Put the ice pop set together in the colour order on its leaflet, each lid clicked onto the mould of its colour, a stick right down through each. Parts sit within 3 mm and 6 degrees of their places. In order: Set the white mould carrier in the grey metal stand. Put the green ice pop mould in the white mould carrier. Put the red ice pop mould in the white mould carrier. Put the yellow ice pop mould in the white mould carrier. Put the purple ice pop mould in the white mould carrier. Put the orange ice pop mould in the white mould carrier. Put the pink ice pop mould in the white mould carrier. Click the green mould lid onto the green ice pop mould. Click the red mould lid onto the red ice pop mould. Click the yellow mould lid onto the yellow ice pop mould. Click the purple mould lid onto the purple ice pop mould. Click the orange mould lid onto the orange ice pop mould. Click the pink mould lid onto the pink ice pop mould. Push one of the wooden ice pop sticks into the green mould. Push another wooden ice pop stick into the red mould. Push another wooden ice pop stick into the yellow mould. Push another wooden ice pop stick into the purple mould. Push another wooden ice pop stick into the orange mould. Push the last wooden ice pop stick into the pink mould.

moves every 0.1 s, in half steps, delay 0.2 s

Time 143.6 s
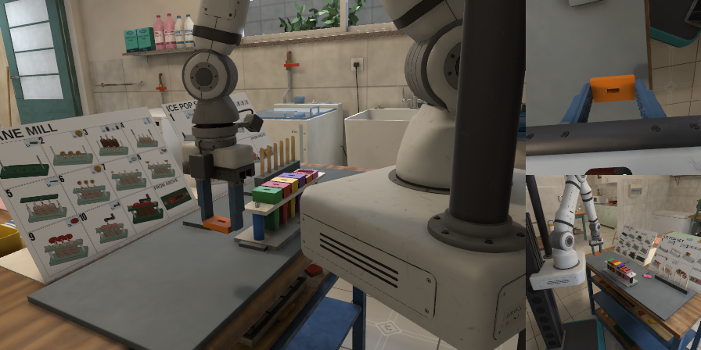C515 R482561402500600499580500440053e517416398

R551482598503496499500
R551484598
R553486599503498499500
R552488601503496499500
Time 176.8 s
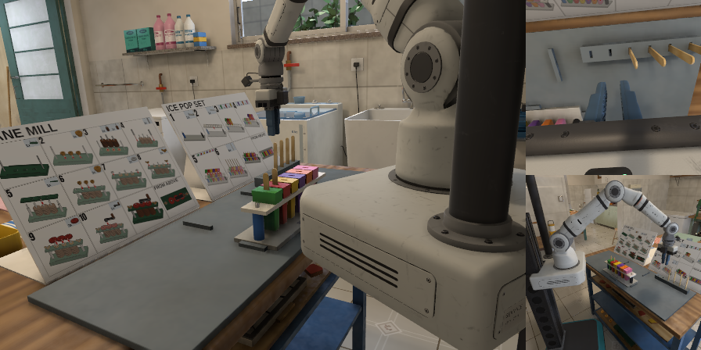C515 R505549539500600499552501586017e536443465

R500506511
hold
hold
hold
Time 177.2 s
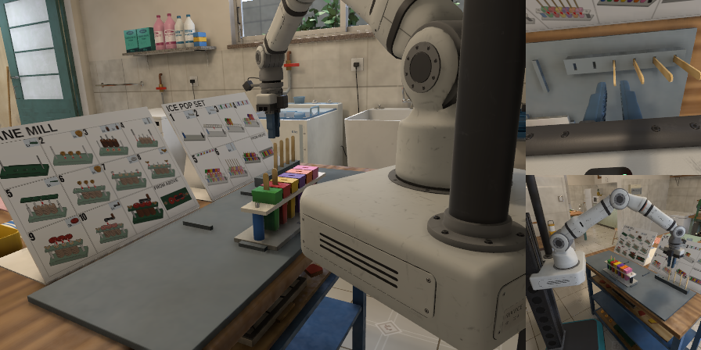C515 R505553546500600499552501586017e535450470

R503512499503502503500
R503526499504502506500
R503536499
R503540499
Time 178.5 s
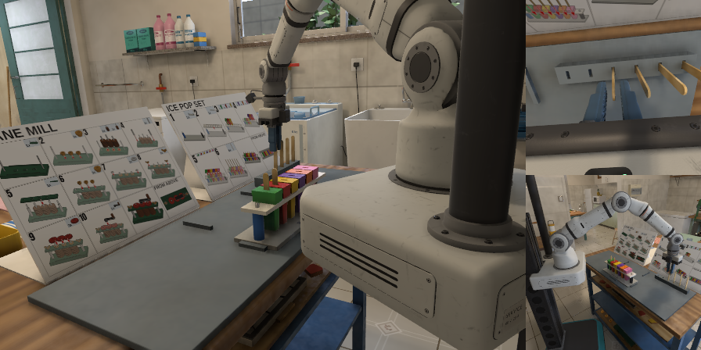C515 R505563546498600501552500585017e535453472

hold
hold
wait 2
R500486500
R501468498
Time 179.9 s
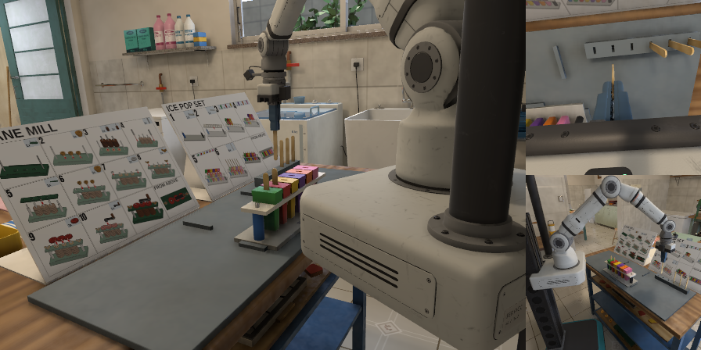C515 R506544531498600502552500585002e538434458

R502476393496498498500
R502480393
R502482393
R501484392
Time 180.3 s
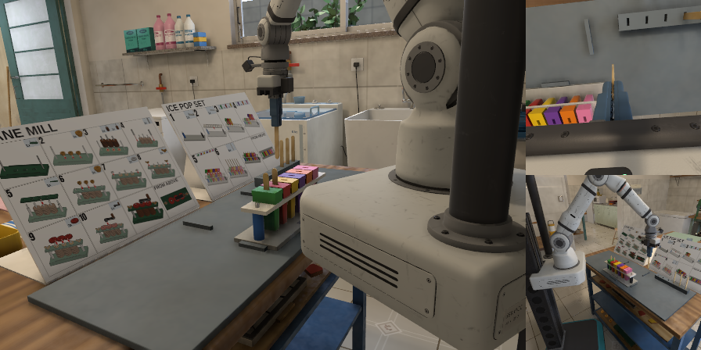C515 R506538508498600501552500585002e540421443

R501486392
R502488393498500499500
R502488393
R502490395498500499500
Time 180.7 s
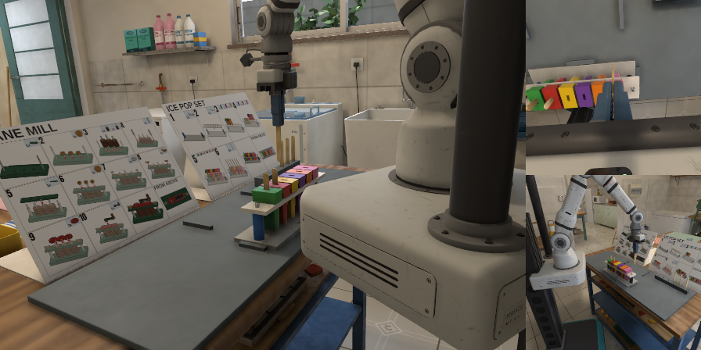C515 R507535485499600501552500586002e544412427

R501496408
R501500427
R500502452
R499504471498500499500
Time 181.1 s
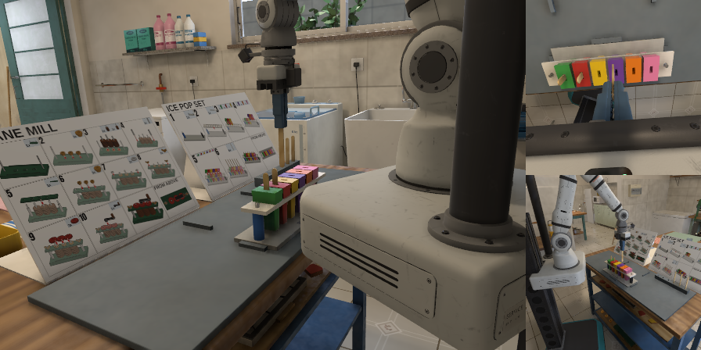C515 R508533463499600501552500585002e548407413

R499504487
hold
hold
hold
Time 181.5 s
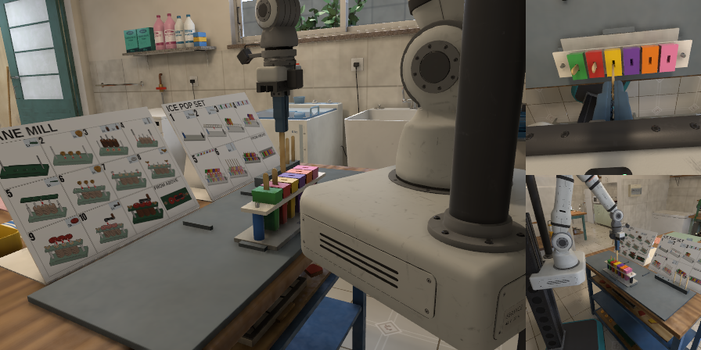C515 R508534455500600500552500585002e550406409

R502512501499500497500
R501526503
R499540502
R500550500
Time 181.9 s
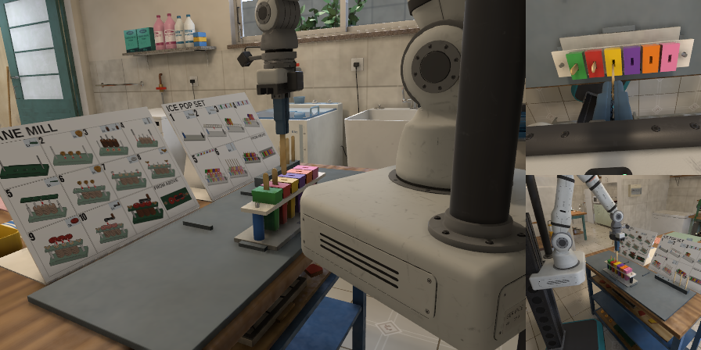C515 R508536455501600499552500585002e549406410

R500554500
R500554500
R500552500
R500546500
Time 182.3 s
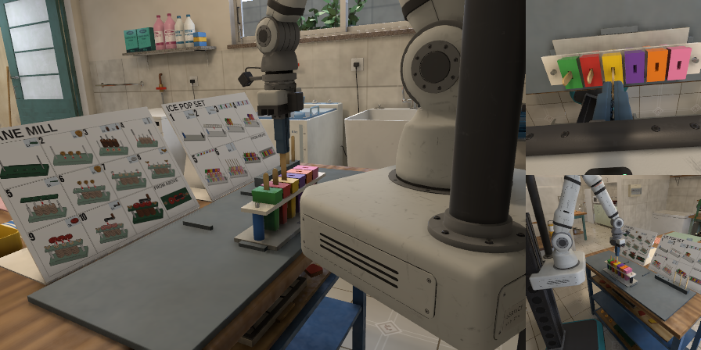C515 R508546456501600499552500585002e542409417

R500536500
R500526500
R500518500
R500510500
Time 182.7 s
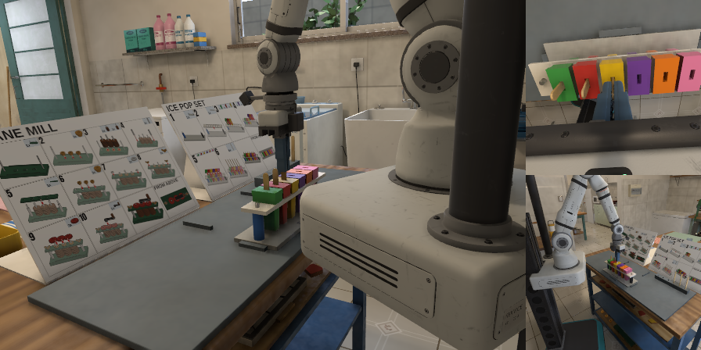C515 R508556456501600499552500585002e536413425

R500506500
hold
hold
R500502500
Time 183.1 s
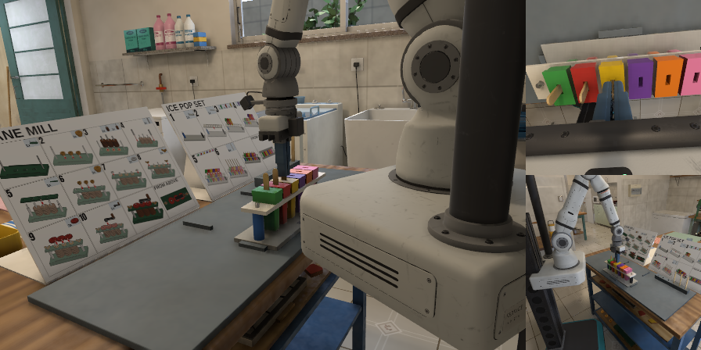C515 R508558456501600499552500585002e534415427

R500502500500500500515
hold
hold
hold
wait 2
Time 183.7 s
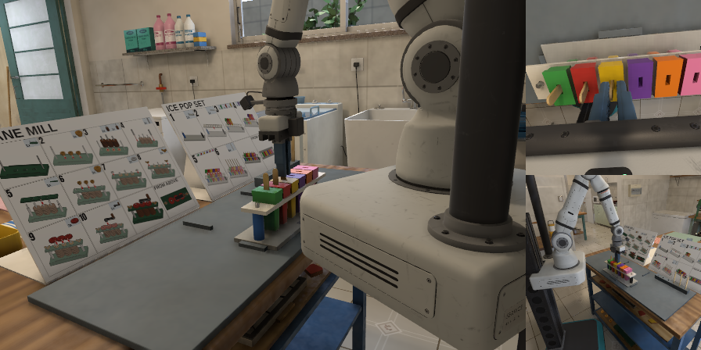C515 R508558456501600499552500585013e534415426

hold
hold
R500484500
R501466503
R502446516
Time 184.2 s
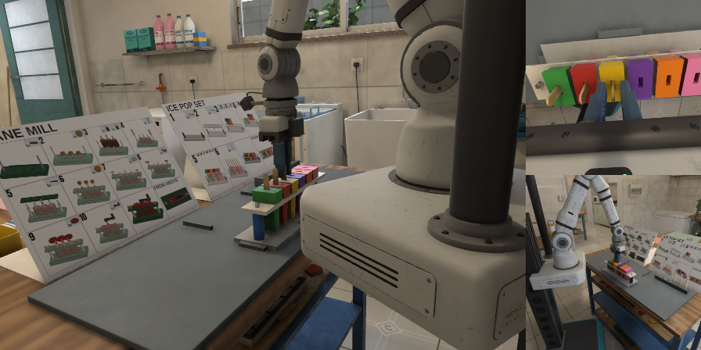C515 R508558456501600499552500585017e534415427

R501436535
R503446568
R502464596
R502482611
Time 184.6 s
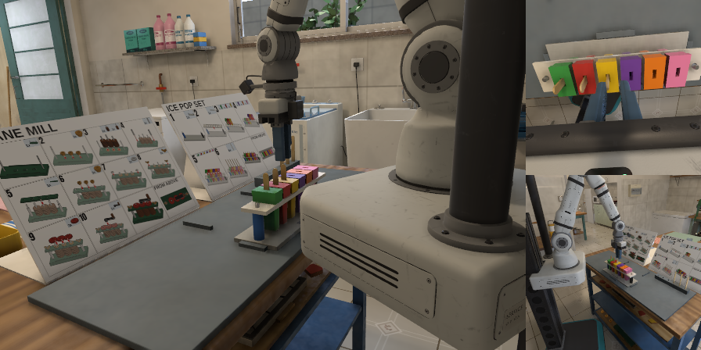C515 R508547459501600499552500585017e541411421

R504490614
R504496612
R504502614
R504506614
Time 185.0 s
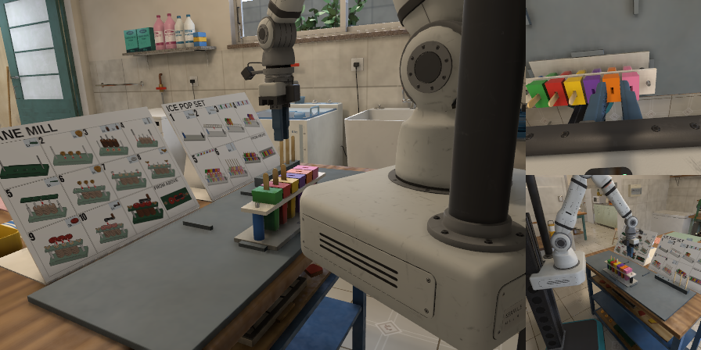C515 R509542482501600499552501585017e542414430

R504508614
R502510611
R502512611
R502516611502500501500
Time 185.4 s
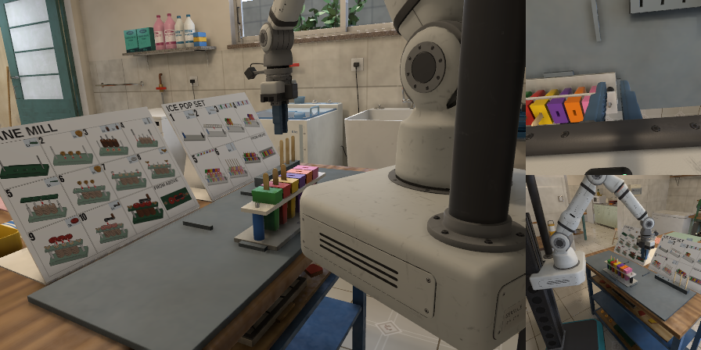C515 R509543506501600499552501586017e540423445

R504518612
R504518612
R501520608
R501522593
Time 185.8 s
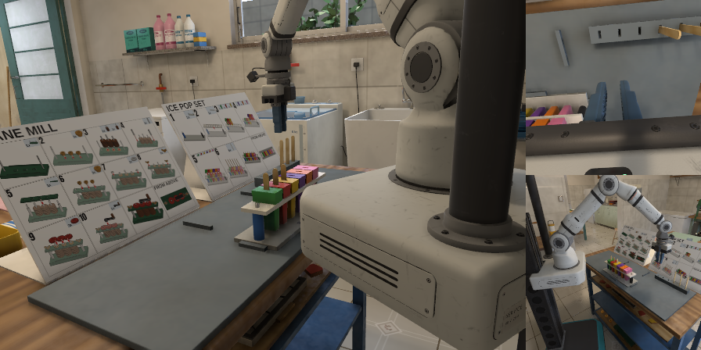C515 R510546531500600499552501586017e539435460

R501522576
R501518550
R501514529
R500508511
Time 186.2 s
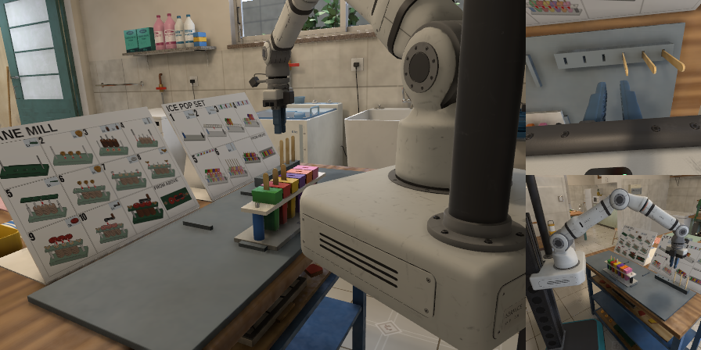C515 R510551551500600499552501586017e538452473

R499502502502500501500
R500500500
hold
R500502500
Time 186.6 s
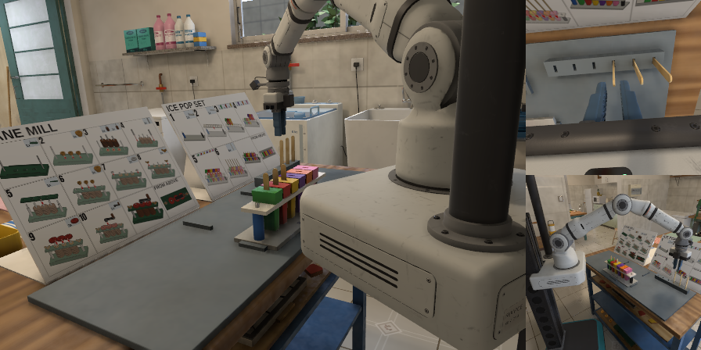C515 R510553555500600499552501586017e538456475

R501512498503500503500
R503524497504500506500
R505534498
R503540499
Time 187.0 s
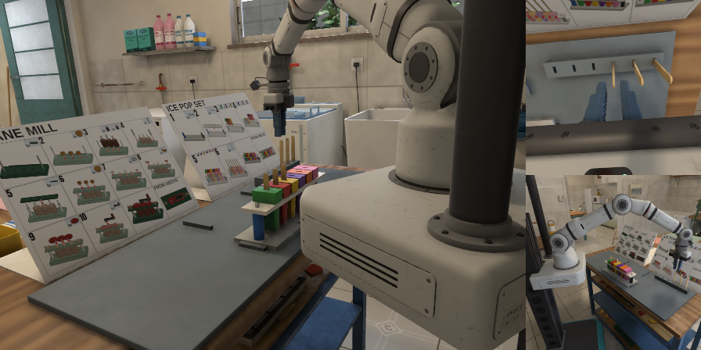C515 R510554555499600500552500586017e538456475

R498532499
R498520499
R500508500
hold
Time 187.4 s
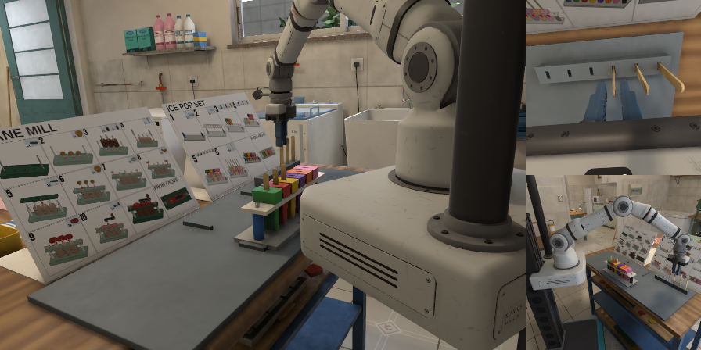C515 R510561555497600501552500586017e538458476

hold
R500498500500500500483
hold
hold
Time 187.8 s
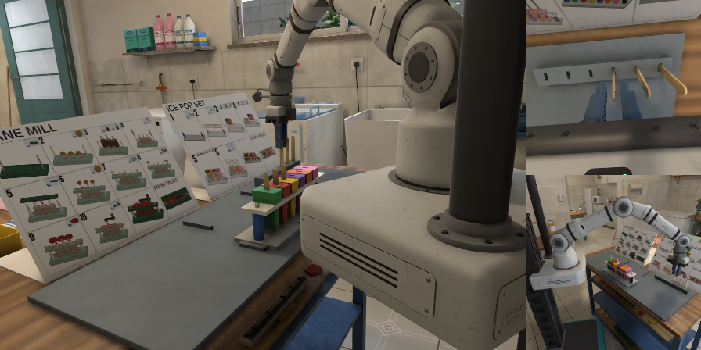C515 R510563555497600501552500586017e538459477

hold
hold
hold
hold
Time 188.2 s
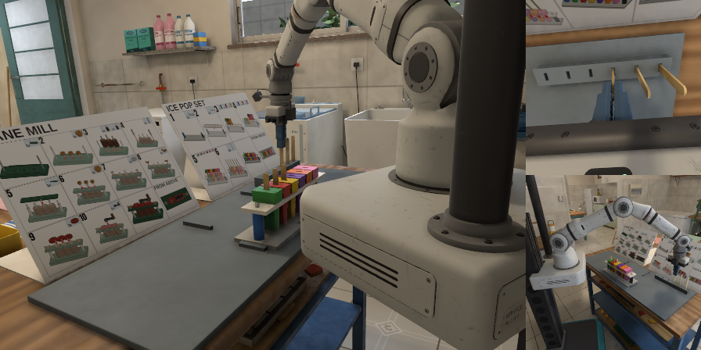C515 R510562555497600501552500586002e538459477

hold
R501486498
R501468498
R501446492
R502432479
R501434449498500499500
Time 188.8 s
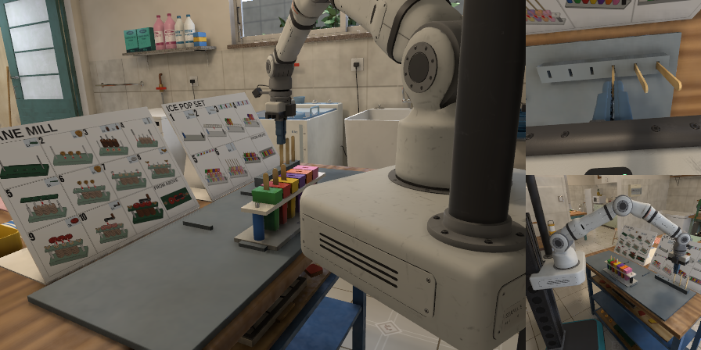C515 R510558555497600502552500586002e539457476

R500444420
R500456403498500499500
R503464398
R504472396
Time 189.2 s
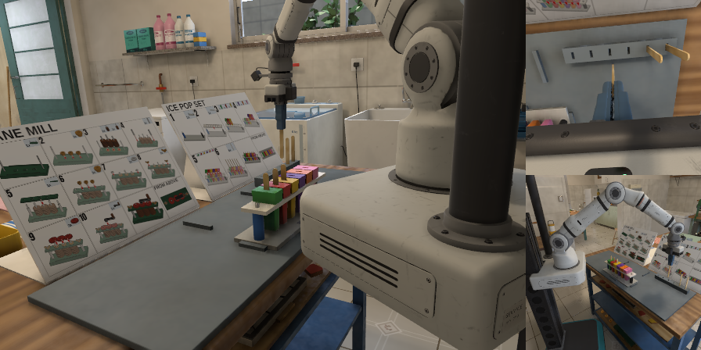C515 R510545542497600502552500586002e540443467

R502474393498500499500
R501476392
R501480392
R502482393498500499500
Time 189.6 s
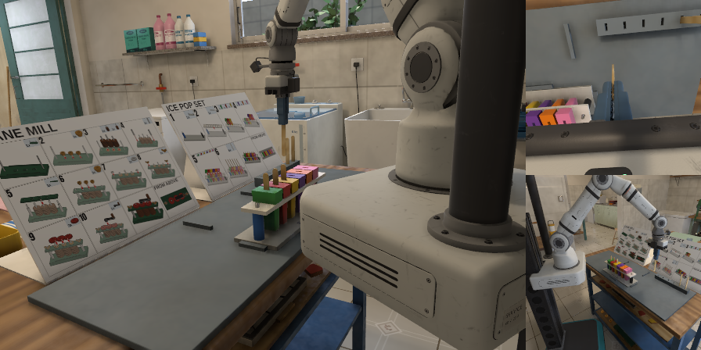C515 R511539519498600501552500585002e542427451

R503484391
R503486391496500498500
R501488392
R500490394
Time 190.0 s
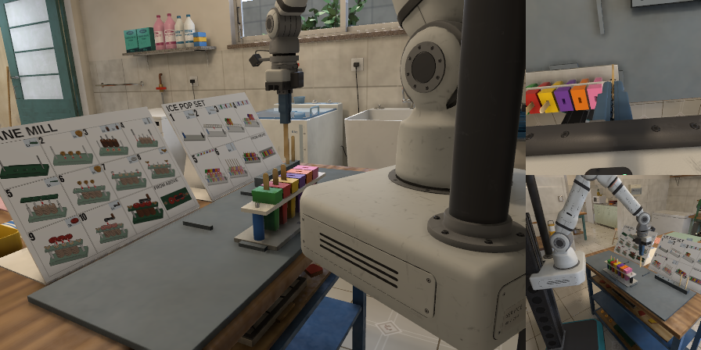C515 R512535496498600501552500585002e544416435

R501490397
R503494408
R502498425498500499500
R501504451
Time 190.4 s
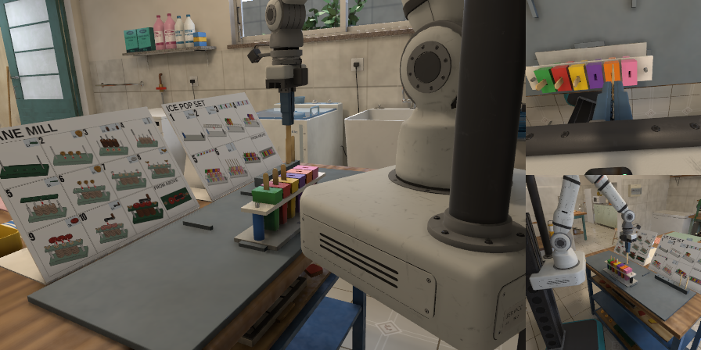C515 R512533473499600500552500585002e548409420

R499506471
R499504487
hold
hold
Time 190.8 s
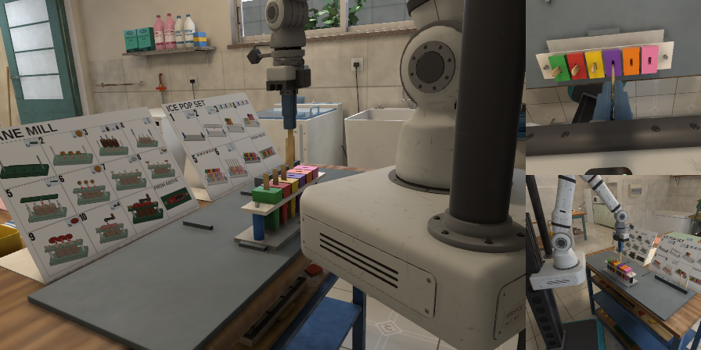C515 R513534463499600499552501585002e550407413

hold
R499510502
R499524502502498501500
R499540502
R500552500
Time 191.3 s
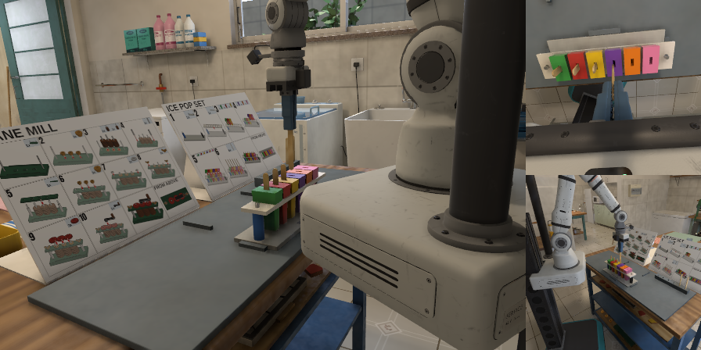C515 R513535463499600499552501585002e550407413

R500556500
R499556502
R500550500
R500544500
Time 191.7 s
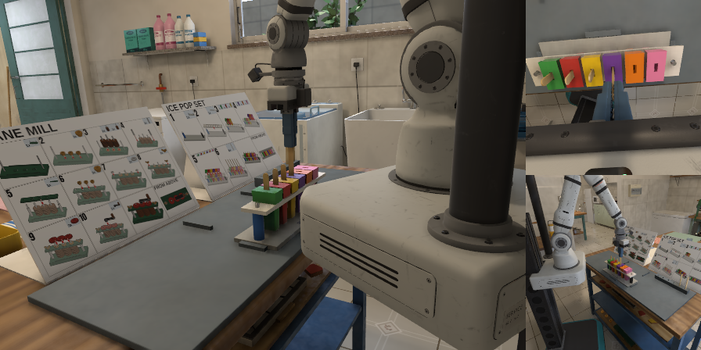C515 R512545464499600500551500586002e544410421

R501536498
R501528498
R500518500
R500512500
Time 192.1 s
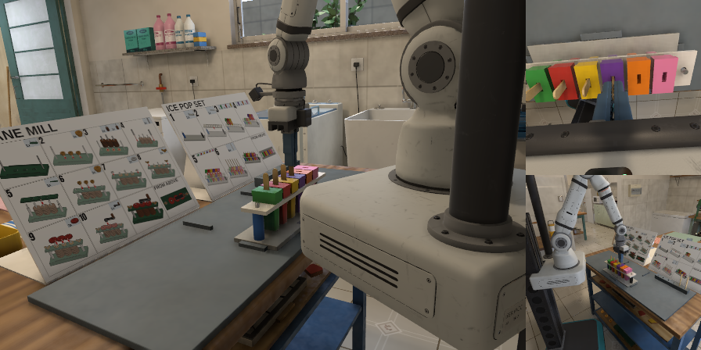C515 R512555464499600500551500586002e539414428

hold
hold
hold
R500502500500500500515
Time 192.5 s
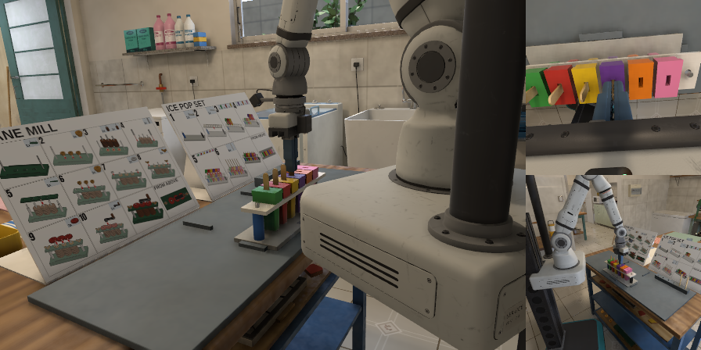C515 R513557464499600500551500586002e538415430

hold
hold
hold
hold
R500498500
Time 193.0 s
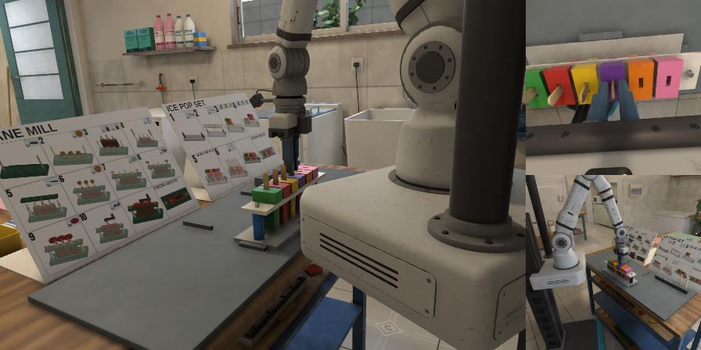C515 R512558464499600500551500586016e538415430

hold
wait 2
R500484500
R501466503
R501452518
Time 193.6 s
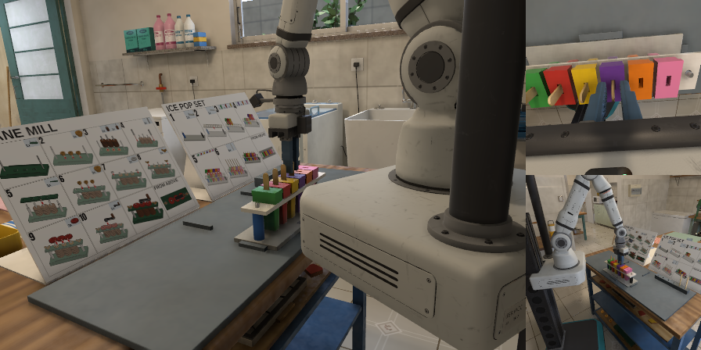C515 R512557464499600500551500586017e538415430

R502448538
R502458570
R504472597
R505486610
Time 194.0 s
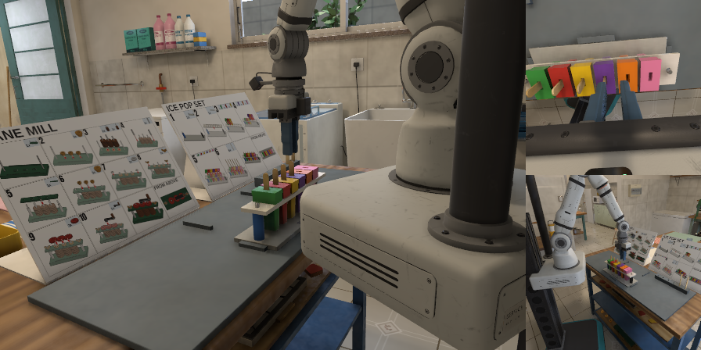C515 R513547469499600500551500586017e542412426

R504492614
R504496614501502498500
R504500614
R504504614
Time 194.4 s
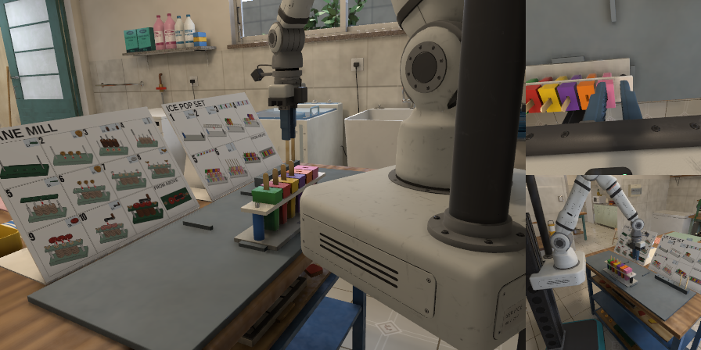C515 R513544493499600500552501586017e543416435

R504506612
R504508612
R504510612
R504512612
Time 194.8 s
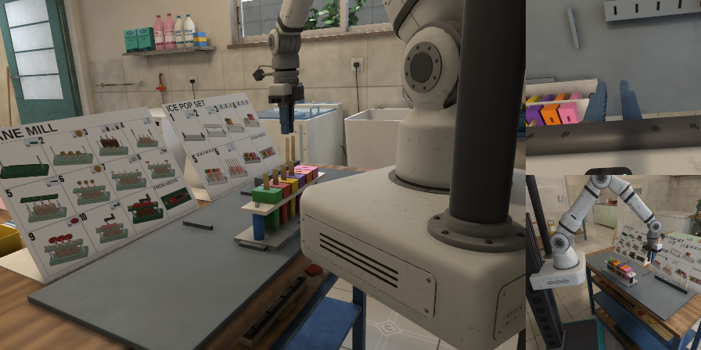C515 R514545518499600499552501585017e542426450

R504512612
R502514611
R503516609
R502518596
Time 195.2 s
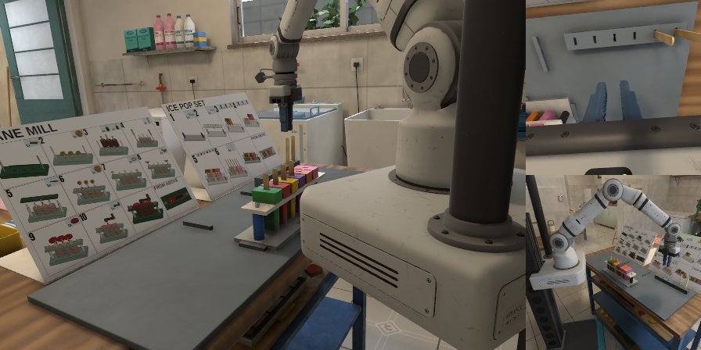C515 R514547542499600499552501585017e541440465

R503518577
R501516550
R499514528
R500508511
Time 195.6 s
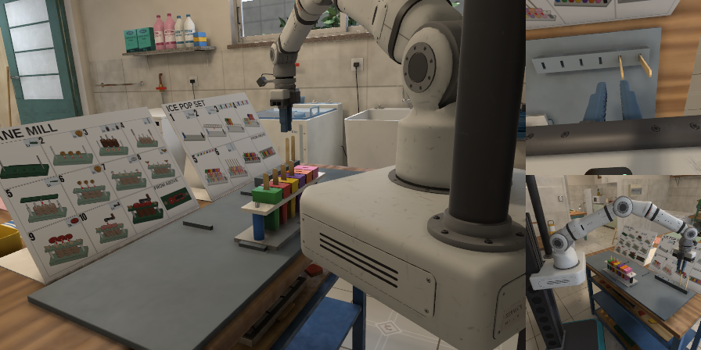C515 R515551561499600499552501585017e541458477

R501502503
hold
hold
R501510498501500503500
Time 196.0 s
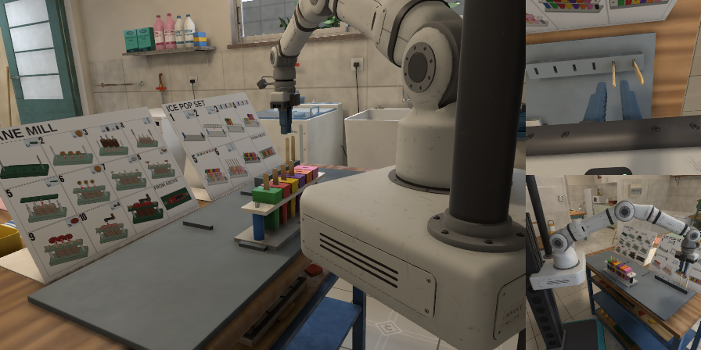C515 R515553564499600500552501585017e541463480

R503524499503500503500
R503536499503500503500
R500540500
R500532500
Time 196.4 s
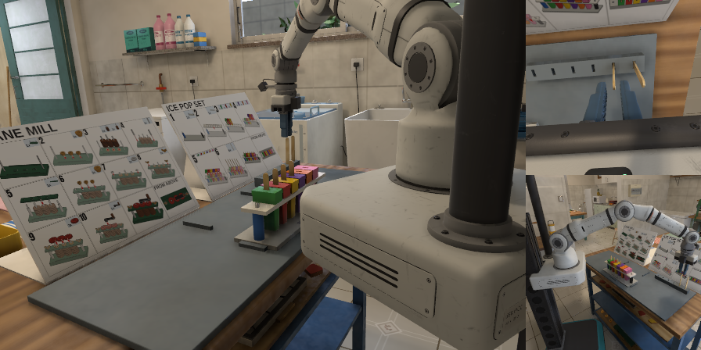C515 R515556563498600501552500585017e541463480

R500520500
R501508498
R501502498
hold
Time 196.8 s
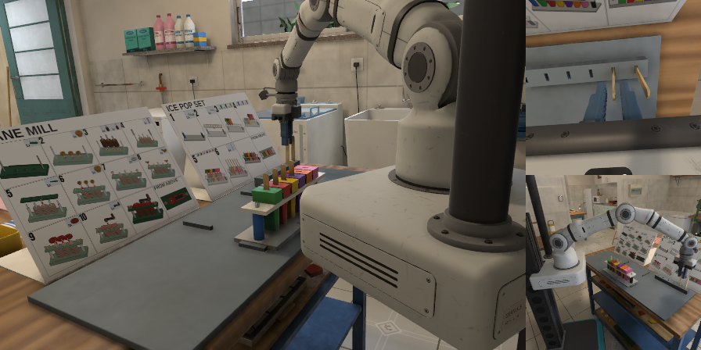C515 R515562563497600501552500585017e541466481

R500498500500500500483
hold
hold
hold
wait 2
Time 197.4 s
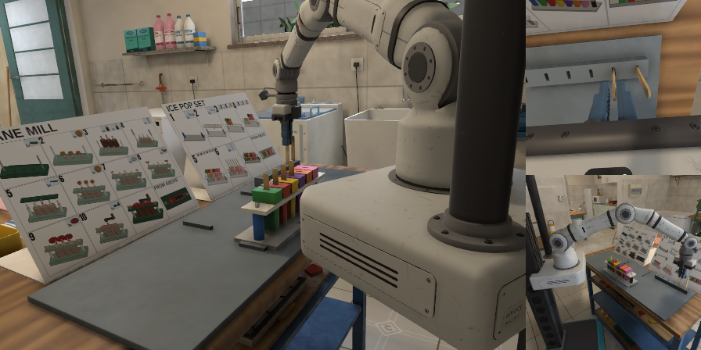C515 R515562563497600501552500585005e541466481

hold
hold
R500486500
R501468498
R501446492
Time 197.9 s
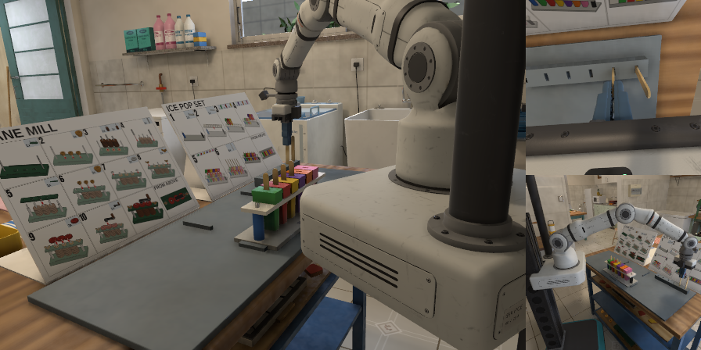C515 R515562563497600501552500585002e541466481

R500434478
R500434446
R501444418498500499500
R501456401
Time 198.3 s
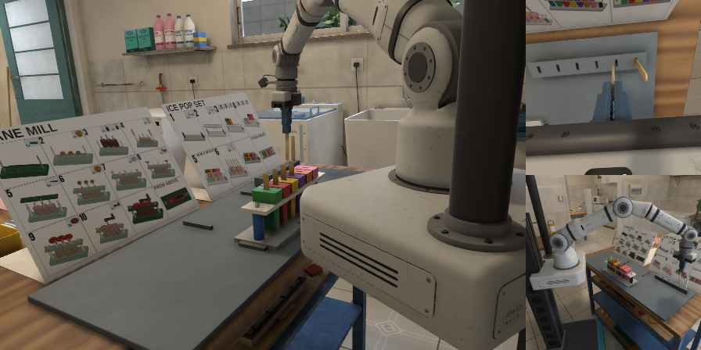C515 R515550560497600502552500585002e542459478

R501464397
R502470395
R502474393
R501478390496500498500
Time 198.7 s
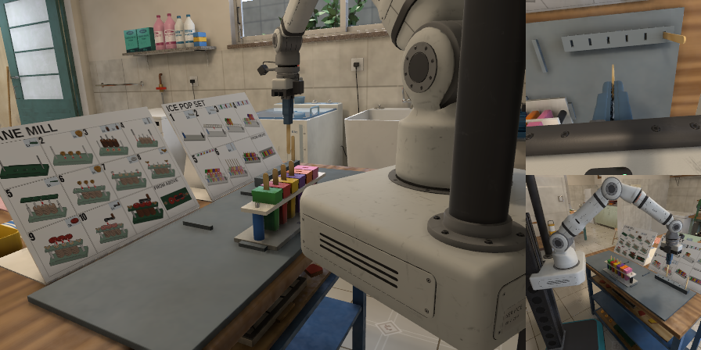C515 R516541539497600502552500585002e543438464

R501480390
R501482392
R501484392
R502486393499500497500
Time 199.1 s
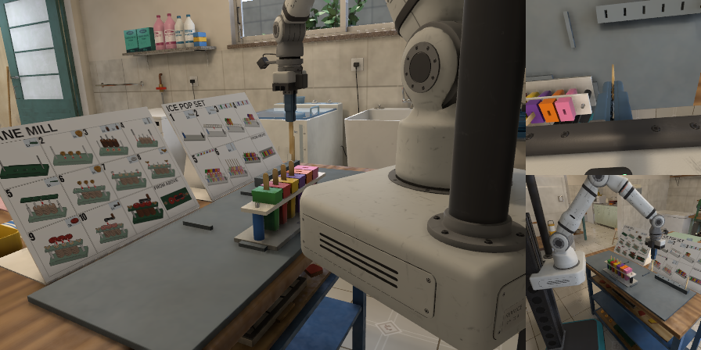C515 R516537516498600501552500585002e545424448

R501488390
R501490392
R502490395
R501494408
